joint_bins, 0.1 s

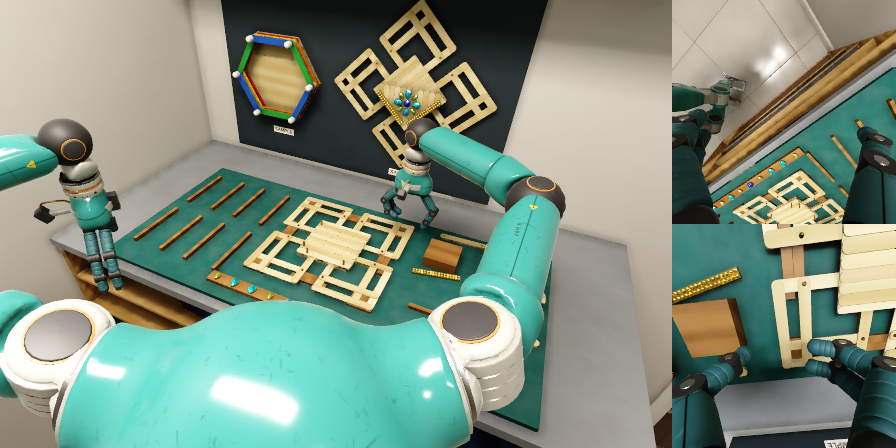R joints 107 63 -74 72 95 -89 -26, 621 -277 892, 2 1 -100, 51 86 1, 57, tips 0 -44 144, 12 30 132, -12 29 131. L joints 122 105 -81 124 -70 92 66, 392 338 983, 1 0 -100, 94 33 1, 126, tips 0 88 138, 12 -86 139, -12 -87 139. Torso joints 394. Base. Camera -207 -51 1507, 80 -4 -60, -4 -100 2

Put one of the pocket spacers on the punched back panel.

126 131 129 124 128 128 153 81 128 131 125 128 128 128 128 128 128 128 128 128 128 128 128 128 255 128 128 128 128 128 128 128 128 128 128 128 128 128
